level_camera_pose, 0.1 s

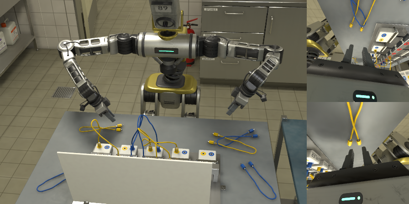R -247 1169 1558, 50 86 10, -22 1 97, 25. L 309 1036 1411, -45 88 15, -33 0 -94, 28. Base. Camera 1240, -2 57 82, 100 4 0
R438792639550586510478501597025 L577759603455588515467500406028 B500500500

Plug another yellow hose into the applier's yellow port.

R439795640549586511478500598025
